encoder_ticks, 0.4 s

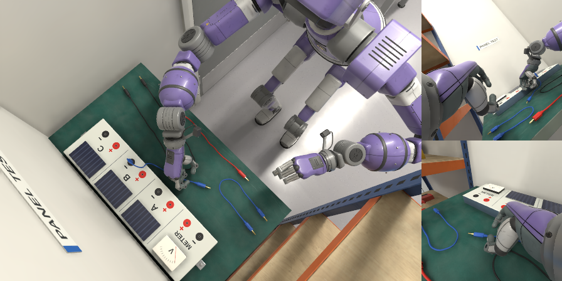R joints 96 20 -52 70 68 -58 28, 668 14 33, -15 50 -85, 95 30 0, 11, tips 18 29 107, 17 65 108, 6 44 74, -10 40 66. L joints 15 62 6 140 -1 -18 61, 494 199 135, 75 -34 -58, -52 24 -82, 11, tips 18 -29 106, 18 -66 107, 6 -43 74, -10 -40 66. Torso joints 301. Base. Camera 760 210 1123, -20 -21 -96, -71 70 -1
3140,2274,1458,2847,2817,1383,2365,11,18,29,107,17,65,108,6,44,74,-10,40,66,2221,2757,2120,3638,2032,1838,2745,11,18,-29,106,18,-66,107,6,-43,74,-10,-40,66,301,0,0,2048

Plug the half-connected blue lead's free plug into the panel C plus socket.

3140,2265,1458,2833,2828,1383,2341,11,17,28,106,18,65,108,6,44,74,-10,40,66,2220,2757,2120,3637,2032,1839,2745,11,18,-28,106,18,-66,107,6,-43,74,-10,-40,67,301,0,0,2048
